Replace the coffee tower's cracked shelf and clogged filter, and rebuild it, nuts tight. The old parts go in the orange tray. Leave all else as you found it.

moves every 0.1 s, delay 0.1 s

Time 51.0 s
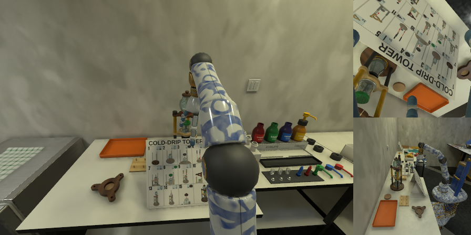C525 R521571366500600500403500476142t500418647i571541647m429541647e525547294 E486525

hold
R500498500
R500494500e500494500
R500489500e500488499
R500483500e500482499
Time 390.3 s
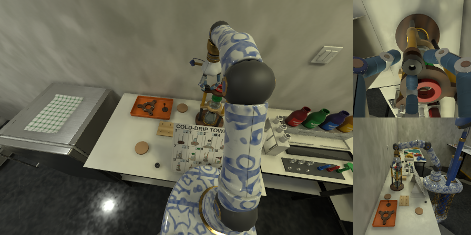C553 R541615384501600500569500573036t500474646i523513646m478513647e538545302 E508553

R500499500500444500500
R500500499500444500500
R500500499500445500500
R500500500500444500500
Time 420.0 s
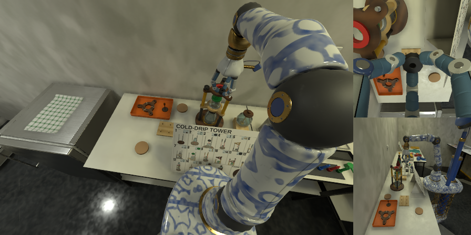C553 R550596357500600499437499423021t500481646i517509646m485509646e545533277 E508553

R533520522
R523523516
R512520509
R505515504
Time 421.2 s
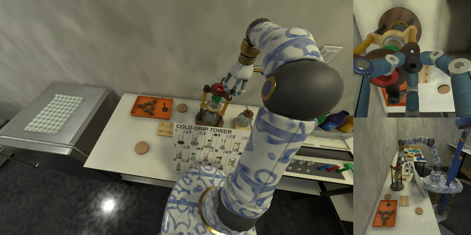C553 R568608368500600500436500423021t500481646i517509646m485509646e550538289 E508553

R500505500500499500500
R500504500
R500504500
R500504500
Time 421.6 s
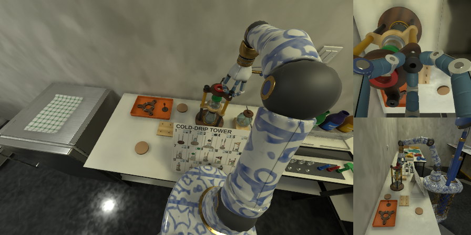C553 R568610369500600500438500422021t500481646i517509646m485509646e550538289 E508553

R500504500
R500504500
R500505500
R500504500
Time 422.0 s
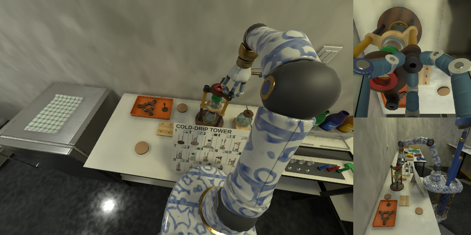C553 R568612369500600500438500422021t500481646i517509646m485509646e550538290 E508553

R500503500
hold
hold
R500501500500505500500
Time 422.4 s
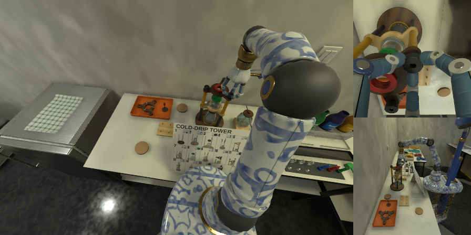C553 R568613369500600500437500422021t500481646i517509646m485509646e551538290 E508553

R500501501500525500500
R500501501500544500500
R500501501500553500500
R501501500500556500500
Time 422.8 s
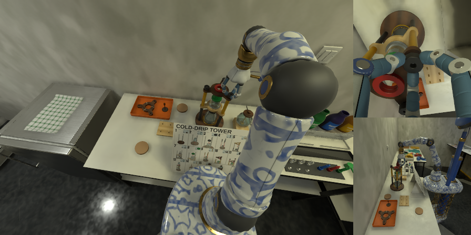C553 R568613369501600500421500439021t500482646i518509646m486510646e550538290 E508553

R501501500500557500500t501515493i476489486m519490489
R500501500500556501500
R500501500500556501500
R500501500500556500500
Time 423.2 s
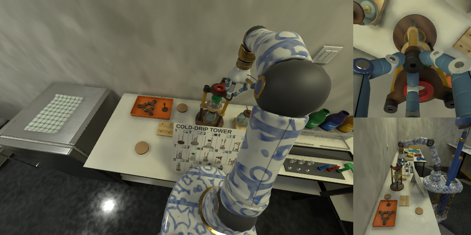C553 R568613369500600500403500524021t500481646i518509646m486510646e548538291 E508553

R500501500500556500500
R500501500500556500500
R500501500500555500500e491501503
R500501500500555500500
